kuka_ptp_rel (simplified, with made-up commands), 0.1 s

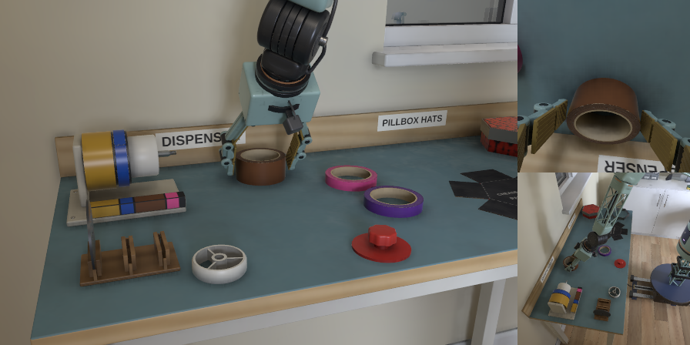R joints -28 62 95 65 -20 -37, 952 373 35, 59 -4 -81, 7 100 0, 117. Torso joints 225. Camera 52 663 350, 90 -28 -34, -30 -95 0

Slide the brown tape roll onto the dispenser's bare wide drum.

; hold
